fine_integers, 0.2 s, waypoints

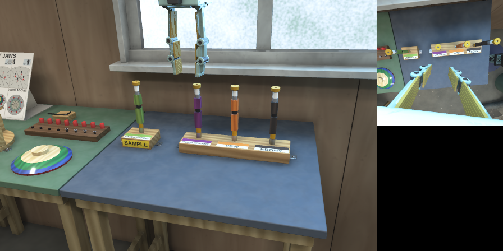R 820 -139 299, 0 -1 -100, -97 25 -1, 60. Base. Camera 562 721 515, 27 -87 -41, -96 -28 -5
82040,-13877,29895,19281,-24779,142,5999,0,0,0

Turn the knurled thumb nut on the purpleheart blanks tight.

82082,-10996,30555,19309,-24792,-35,5998,-22,14,-2
